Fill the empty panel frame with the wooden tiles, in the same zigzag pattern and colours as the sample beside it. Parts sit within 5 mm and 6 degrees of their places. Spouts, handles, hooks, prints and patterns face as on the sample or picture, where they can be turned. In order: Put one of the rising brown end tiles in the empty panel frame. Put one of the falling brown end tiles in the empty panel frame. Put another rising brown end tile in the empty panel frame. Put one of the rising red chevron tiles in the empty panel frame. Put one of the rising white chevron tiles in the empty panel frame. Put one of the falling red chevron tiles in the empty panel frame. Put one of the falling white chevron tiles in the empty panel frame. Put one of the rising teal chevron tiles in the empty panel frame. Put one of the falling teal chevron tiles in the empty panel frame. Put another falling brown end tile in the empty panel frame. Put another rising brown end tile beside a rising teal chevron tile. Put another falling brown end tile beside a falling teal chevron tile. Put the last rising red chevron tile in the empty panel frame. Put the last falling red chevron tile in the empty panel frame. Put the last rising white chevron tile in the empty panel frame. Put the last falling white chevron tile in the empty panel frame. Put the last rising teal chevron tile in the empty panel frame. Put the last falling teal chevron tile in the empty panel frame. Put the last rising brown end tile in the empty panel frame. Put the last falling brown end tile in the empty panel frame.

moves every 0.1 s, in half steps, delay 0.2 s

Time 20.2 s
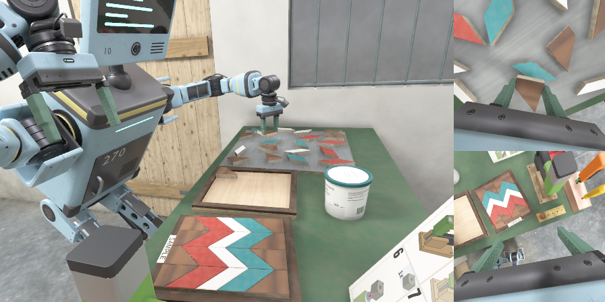C521 R439530364527594479459492409110e373522335 L542595543500600501409501458054e482545592

L467500448500536500500e510496491
L466500445500536500500
L467500448499536502500
L467500448499538502500
L468500446500538500500
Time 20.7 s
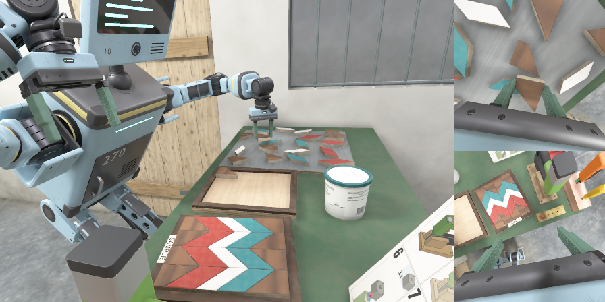C521 R439530364527594479459492409110e374522335 L533595529500600500400500491054e484544590

L468500446500536500500
L468500446499536502500
L467500448497538501500
L466500445498538499500e520490476
L468500446500536500500
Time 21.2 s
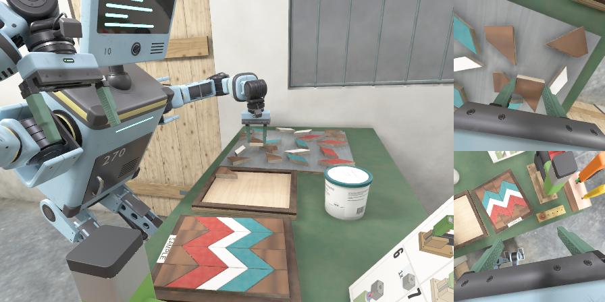C521 R439530364527594479459492409110e374522335 L525595516500600501403500522054e489543584

L468498446500536500500
L467500448499536502500
L467500448499538502500
L467500448498538499500
L468500446498536499500
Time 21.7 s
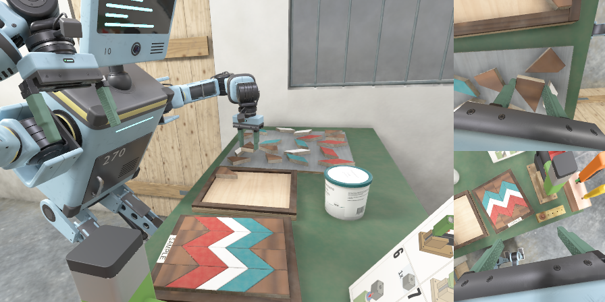C521 R439530364527594479459492409110e374522335 L515595500500600500418499558054e495542576

L468500446500536500500e524490456
L468500446500538500500
L467500448500538500500
L467500448499536502500
L467500448499536502500
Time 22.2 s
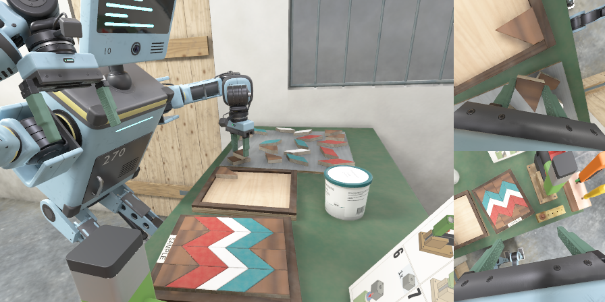C521 R439530364527594479459492409110e373521335 L506595486500600500443500582054e502540564

L468500446498536499500
L468498446498536499500e515490446
L468498446500536500500
L467500448500538500500
L467502448499538502500
